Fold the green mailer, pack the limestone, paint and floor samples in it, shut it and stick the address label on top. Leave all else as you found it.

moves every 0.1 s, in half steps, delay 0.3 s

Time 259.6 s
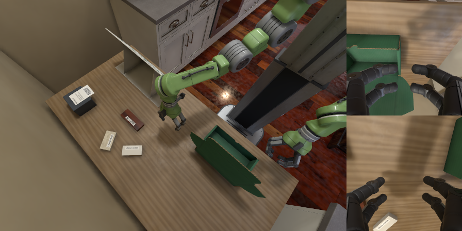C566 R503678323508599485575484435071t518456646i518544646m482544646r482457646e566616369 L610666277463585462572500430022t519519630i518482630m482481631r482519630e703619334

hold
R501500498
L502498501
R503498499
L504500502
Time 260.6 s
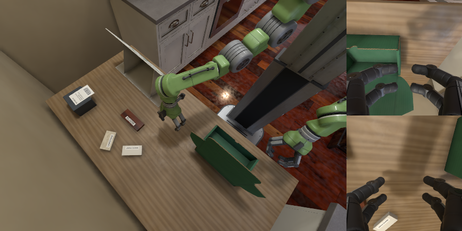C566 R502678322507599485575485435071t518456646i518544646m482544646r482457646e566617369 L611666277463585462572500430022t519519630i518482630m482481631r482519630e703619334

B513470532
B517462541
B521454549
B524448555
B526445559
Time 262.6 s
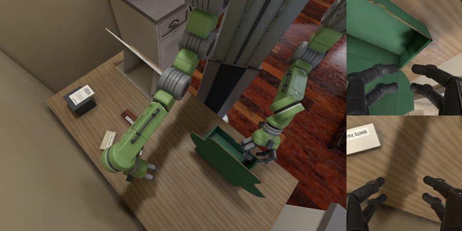C566 R472678263513599490597486481071t518456646i518544646m482544646r482457646e505617335 L589666277487585449597500474022t519519630i518482630m482481631r482519630e641619372

R455504533502500503500
R440506547502500503500
R431506555503500505500
R423508558504500507500
R420510557504500507500
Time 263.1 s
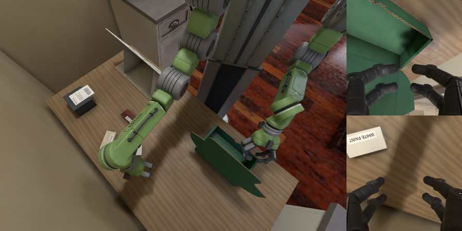C566 R468678265512599491597486480071t518456646i518544646m482544646r482457646e503617336 L588666277487585449597500474022t519519630i518482630m482481631r482519630e641619372

R419510558504500507500
R418510558504500507500
R421510559504500507500
R421508559504500507500
R423508558504500507500
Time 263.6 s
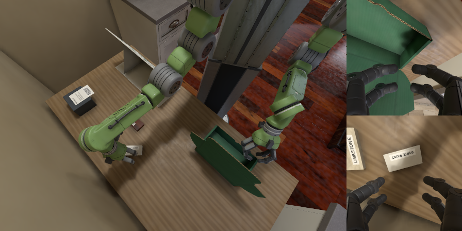C566 R445681282507600495598492480071t518456646i518544646m482544646r482457646e495617339 L588666277487585449597500474022t519519630i518482630m482481631r482519630e641619372

R426508556504500507500
R435506548504500507500
R451504538504500507500
R473502521
hold
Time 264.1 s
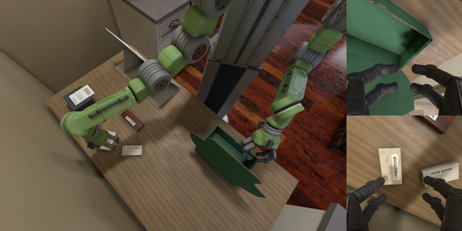C566 R423684297503600498598497480071t518456646i518544646m482544646r482457646e485615342 L588666277487585449597500474022t519519630i518482630m482481631r482519630e641619372

hold
hold
hold
R501498502
R501496502
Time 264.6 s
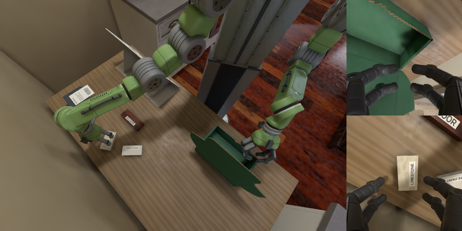C566 R416685302500600500598500480071t518456646i518544646m482544646r482457646e481614342 L588666277487585449597500474022t519519630i518482630m482481631r482519630e641619372

R502496503
hold
hold
hold
hold
R511526507
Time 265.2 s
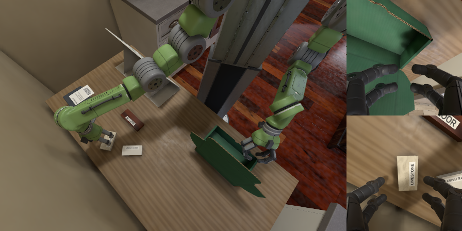C566 R416685303500600500598500480071t518456646i518544646m482544646r482457646e481614343 L588666277487585449597500474022t519519630i518482630m482481631r482519630e641619372

R519552512
R517558513
R510548508498500501500
R505540504
R504532502
R503516501
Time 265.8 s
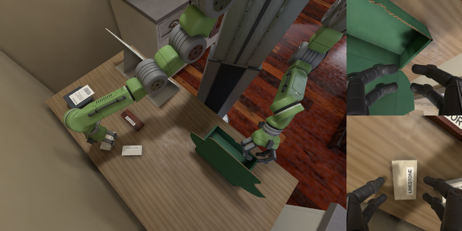C566 R418694304500600500598500480071t518456646i518544646m482544646r482457646e483618344 L588666277487585449597500474022t519519630i518482630m482481631r482519630e641619372

R503504501
hold
hold
hold
R501500502t500503496i500497496m500497496r500503496
